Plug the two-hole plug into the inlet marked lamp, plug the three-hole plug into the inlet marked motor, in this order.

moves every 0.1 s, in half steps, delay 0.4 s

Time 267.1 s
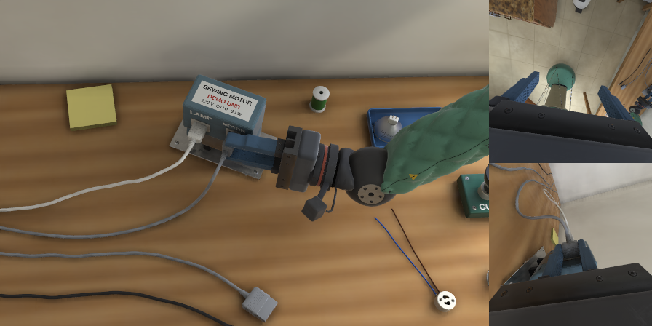C562 R507711368402500520500400500029e652623364 L476599172500600500493500600110e503599061

R501496494
R501496491
R504496498
hold
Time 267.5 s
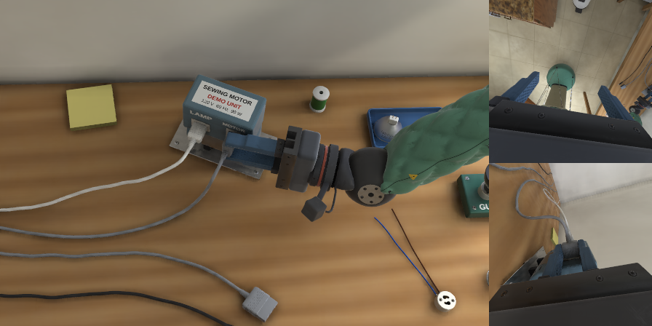C562 R507711368402500521500400500029e652623364 L476599172500600500493500600110e503599061

hold
hold
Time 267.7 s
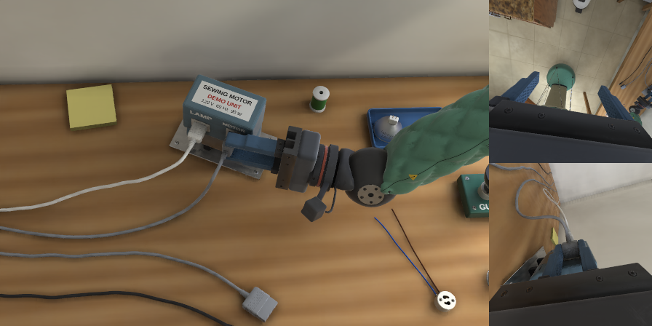C562 R507711368402500521500400500029e652623364 L476599172500600500493500600110e503599061

R502496497
hold
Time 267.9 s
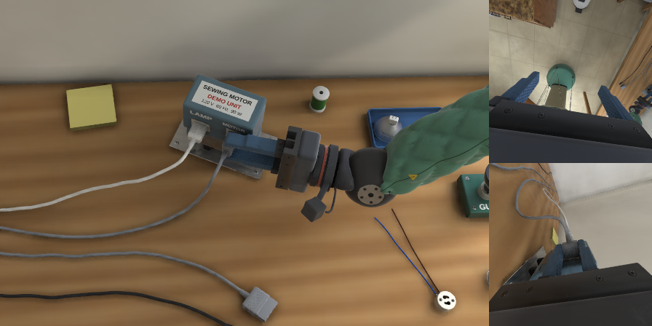C562 R507711368402500520500400500029e652623364 L476599172500600500493500600110e503599061

R502496497502500501520
hold
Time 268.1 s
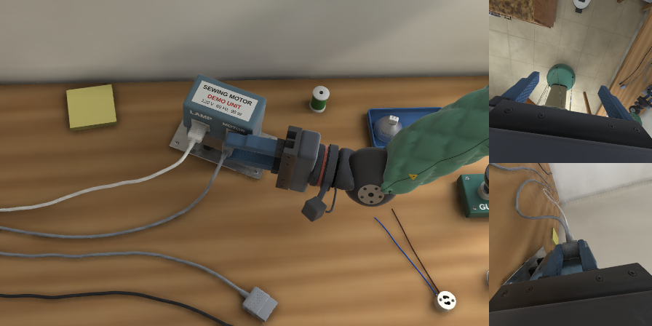C562 R507711368402500520500400500029e652623364 L476599171500600500493500600110e503599061

R502496497500500500500
hold
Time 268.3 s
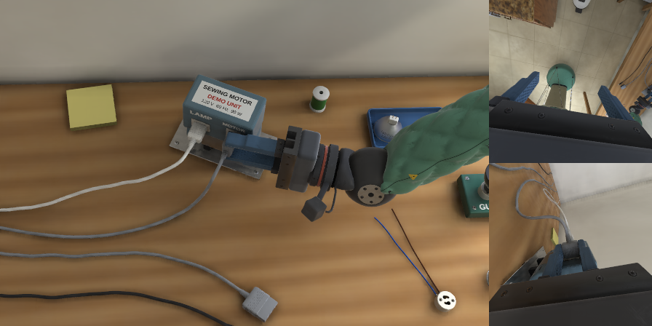C562 R507711368402500521500400500029e652623364 L476599172500600500493500600110e503599061

hold
R503496499
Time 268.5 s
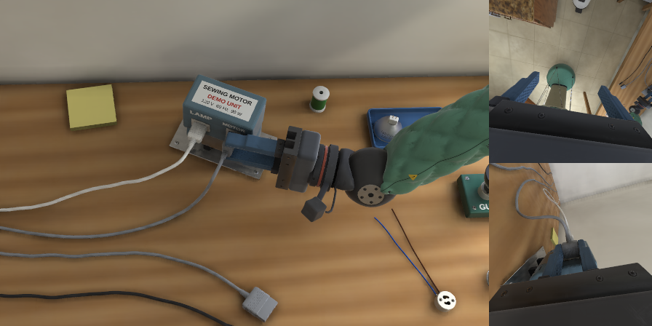C562 R507711368402500521500400500029e651623364 L476599172500600500493500600110e503599061

R510496495
R523494486
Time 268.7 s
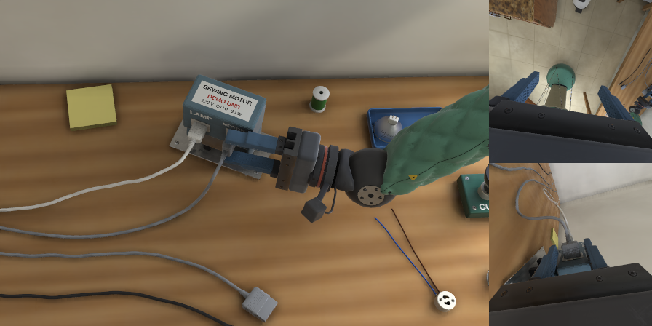C562 R507711368402500521500400500049e651623364 L476599172500600500493500600110e503599061

R536486473
R545472457
R543456442
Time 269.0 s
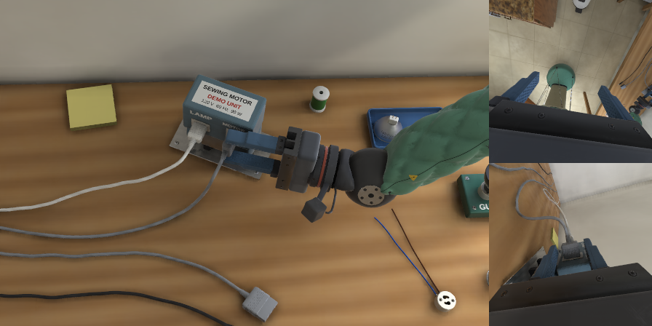C562 R507711368402500521500400500049e651623364 L476599172500600500493500600110e503599061

R532438433
R521430435e538482484
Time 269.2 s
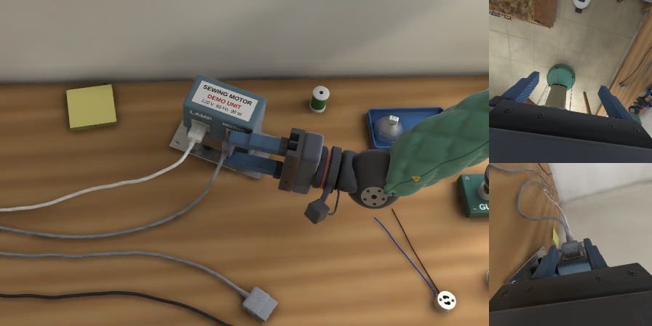C562 R508711367402500521500400500049e653622364 L476599172500600500493500600110e503599061

R513434445e530488486
R507452462e517494492
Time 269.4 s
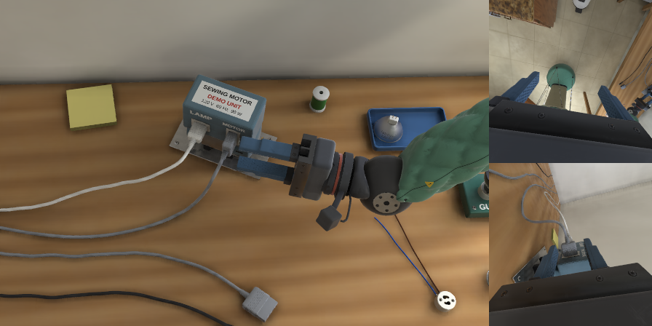C562 R513709363402500521500400500049e657620362 L476599172500600500493500600110e503599061

R503474480
hold
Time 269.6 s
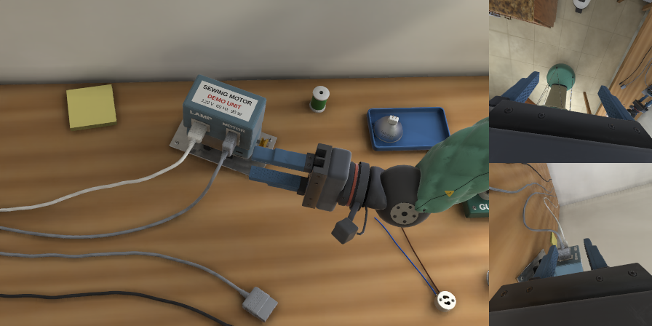C562 R516703356402500521500400500049e662617360 L477599171500600500493500600110e503599061

R503496499
hold
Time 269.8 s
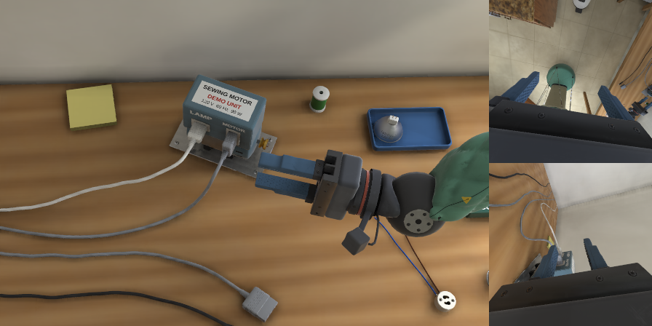C562 R517696350402500521500400500049e666615358 L476599171500600500493500600110e503599061

hold
hold
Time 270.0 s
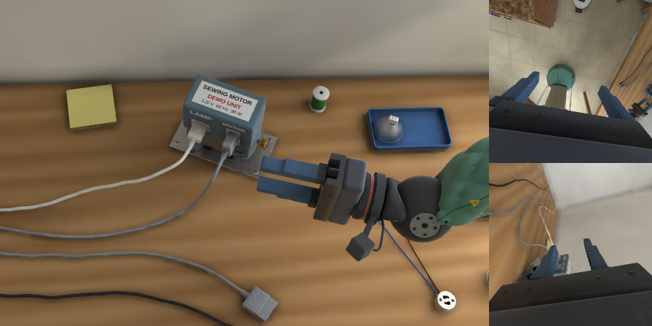C562 R518693348402501521499400500049e668614357 L476599172500600500493500600110e503599061

hold
hold
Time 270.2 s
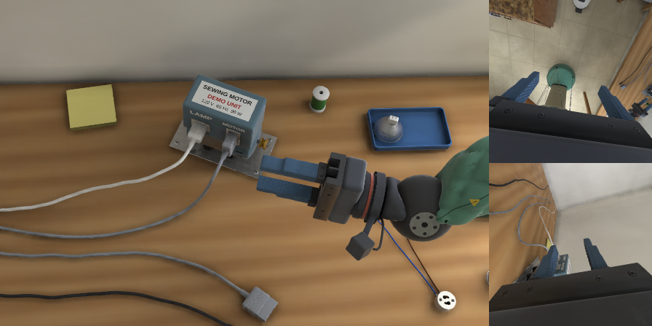C562 R518693348402500521500400500049e668614357 L476599172500600500493500600110e503599062

hold
hold
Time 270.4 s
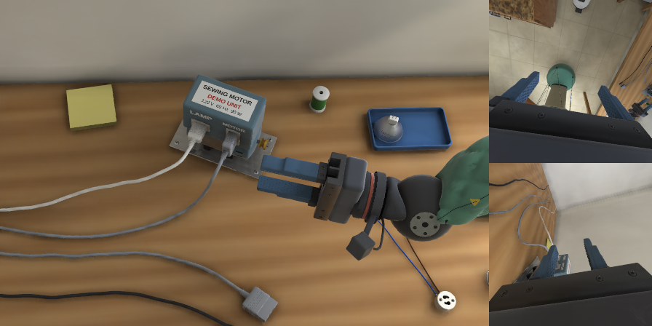C562 R518693348402500521500400500049e668614357 L476599172500600500493500600110e503599061

hold
hold
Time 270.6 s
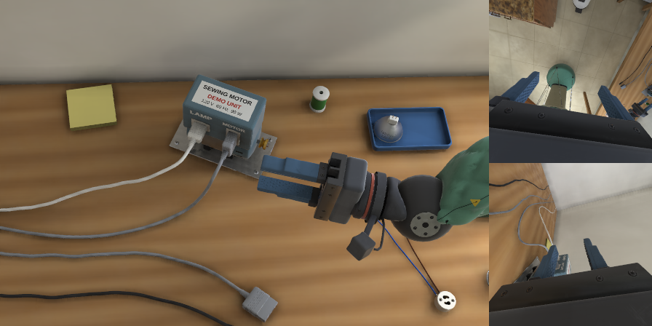C562 R518693348402500521500400500049e668614357 L476599172500600500493500600110e503599061

hold
hold
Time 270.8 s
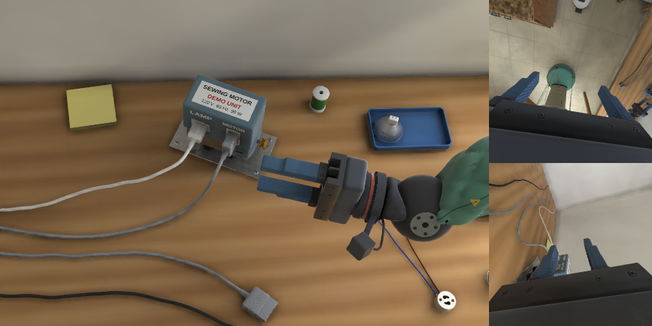C562 R518693348402500521500400500049e668614357 L476599172500600500493500600110e503599061

hold
hold
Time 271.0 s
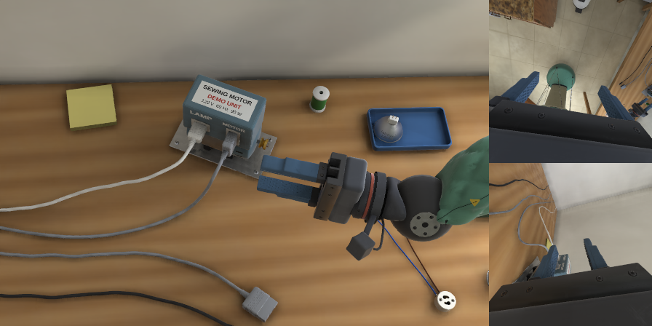C562 R518693348402500521500400500049e668614357 L476599172500600500493500600110e503599061

hold
hold
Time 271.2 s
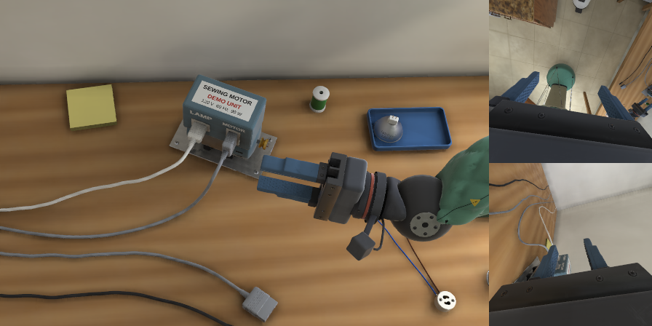C562 R518693348402500521500400500049e668614357 L476599172500600500493500600110e503599061

done
